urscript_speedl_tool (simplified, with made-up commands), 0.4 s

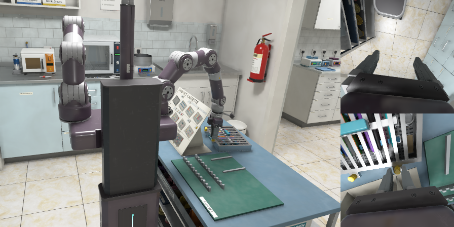R 303 706 1507, 0 100 0, 19 0 -98, 26. L -452 577 1446, 0 100 0, -93 0 -36, 94. Base. Camera 776, 2 36 93, 100 -7 0

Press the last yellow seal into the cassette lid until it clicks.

right: speedl(in_tool([0.056, 0.049, -0.138, 0.00, -0.02, 0.31]), a=5)
right: rq_move(38)
left: speedl(in_tool([-0.001, 0.001, 0.000, 0.00, 0.00, 0.00]), a=5)
left: rq_move(0)
set_base([0.000, 0.000, 0.000])
